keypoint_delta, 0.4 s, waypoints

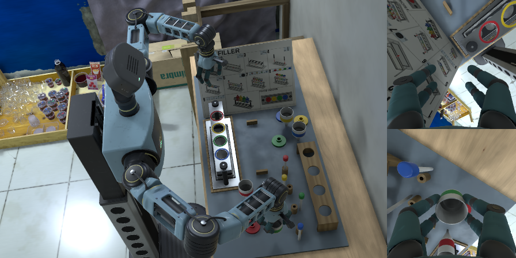R 78 1484 713, 0 100 0, -83 1 -56, 38, tips 19 -27 130, 19 27 131, -19 27 131, -19 -26 130. L -118 1366 1326, 0 100 0, -57 0 -82, 56, tips 18 36 131, 19 -36 131, -19 -36 131, -19 36 131. Base. Camera 1601, -11 79 61, 99 14 0

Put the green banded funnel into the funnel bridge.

R462421580489500488509499513t500507499i500488497m500488497r500511497 L620528454495500499505500503t500500500i500499500m500499500r500501500
